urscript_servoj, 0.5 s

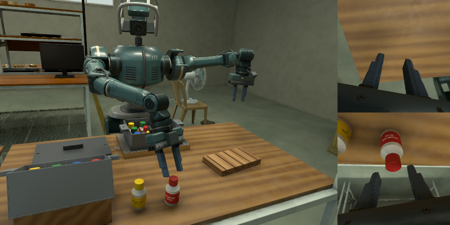R joints 85 5 -87 36 -102 62 13, 715 -69 115, 42 14 -89, -33 94 -1, 45. L joints 131 78 -120 107 -79 99 7, 388 413 225, -1 0 -100, -35 -94 0, 33. Torso joints 407. Base. Camera 1243 -318 492, -87 37 -32, 37 93 6
servoj([1.4819, 0.0847, -1.5140, 0.6264, -1.7755, 1.0776, 0.2295]) # right
rq_move(151) # right
servoj([2.2907, 1.3677, -2.0912, 1.8601, -1.3837, 1.7195, 0.1147]) # left
rq_move(179) # left
set_torso([0.407])
set_base([0.000, 0.000, 0.0000])

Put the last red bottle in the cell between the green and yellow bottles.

servoj([1.4364, 0.0601, -1.5221, 0.5775, -1.7830, 1.0290, 0.2102]) # right
rq_move(205) # right
set_base([0.000, 0.000, 0.0001])
